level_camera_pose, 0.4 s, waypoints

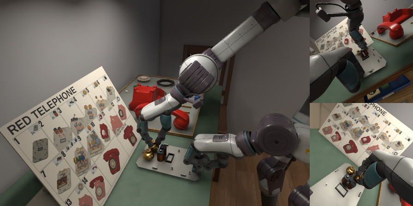R 0 452 627, -5 100 -1, -100 -5 4, 6, tips 19 43 153, 33 67 154, 8 71 154. L 133 479 519, -25 96 10, 91 27 -31, 0, tips 30 -54 100, 25 -62 154, 8 -54 93. Base. Camera 503, 0 44 90, 100 -1 0
R500613407495600499400495504006t500500500i500500500m500500500 L533620380475596510591527469000t500500500i500500500m500500500 B500500500

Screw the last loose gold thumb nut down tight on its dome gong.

R500613406495600501401495514007t499499500i500500499m500501500 L533622380476597509591526469000t500499500i499493501
